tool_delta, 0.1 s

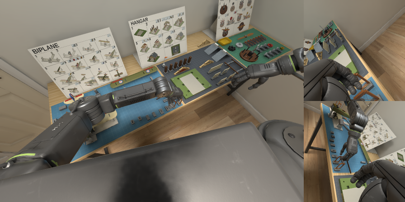R 383 379 275, 0 100 0, -95 0 30, 50, tips 13 8 104, 20 70 105, 5 70 105, -8 34 55, -18 33 50. L 130 550 297, 0 100 -1, -88 0 -47, 14, tips 13 -26 104, 20 -53 105, 6 -53 105, -8 -34 56, -18 -33 50. Base. Head -12 62. Camera 1424, 0 88 47, 100 0 0

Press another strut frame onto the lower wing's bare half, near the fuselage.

R500500500500500500501t500500500i500500500m500500500r500500499l500500500 L500500502500500500501t499501500m500500500r500500500l500500500 B500500500
